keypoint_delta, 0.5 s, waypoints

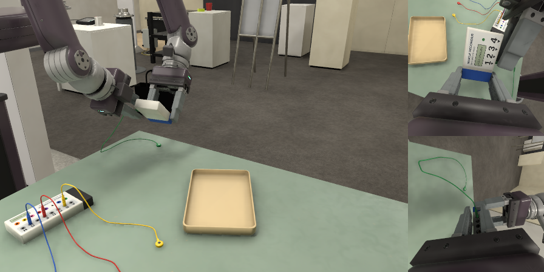R -166 280 782, 39 64 66, 22 -76 61, 21. L -108 303 802, -22 75 -62, -94 0 34, 59. Camera 424, 0 41 91, 100 1 0

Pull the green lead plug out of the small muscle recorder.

R500502501505482514496514488 L500500500510499496491500503
